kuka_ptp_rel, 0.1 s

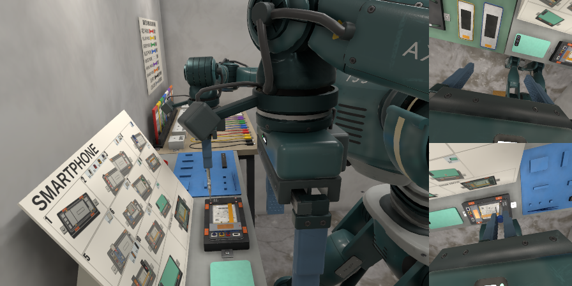R joints 89 30 -79 111 -87 100 -101, 391 -78 964, 0 0 -100, 4 -100 0, 13. L joints 140 79 -113 129 114 -105 51, 300 315 1051, 0 0 -100, 0 -100 0, 110. Torso joints 344. Base. Camera 368 562 1248, 1 -94 -35, -100 1 -5

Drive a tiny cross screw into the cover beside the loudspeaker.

R: PTP_REL {A1 -0.22, A2 0.07, A3 -0.16, A4 0.04, A5 -0.26, A6 -0.23, A7 1.42}
R: GRIP(0.2)
L: PTP_REL {A1 -0.04, A2 -0.05, A3 -0.02, A4 -0.05, A5 -0.02, A6 0.03, A7 -0.02}
